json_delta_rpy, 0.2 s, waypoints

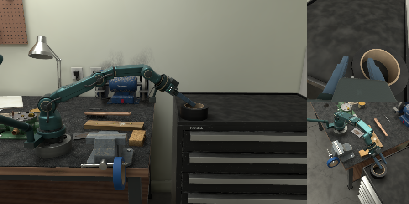R 572 122 188, 75 27 -60, 34 -94 0, 41. Camera 521 -980 511, -9 96 -28, 100 10 0

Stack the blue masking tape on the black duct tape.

{"arm": {"position": {"x": 0.0, "y": 0.2, "z": -0.9}, "rotation": {"roll": -0.1, "pitch": 0.1, "yaw": 0.0}}}
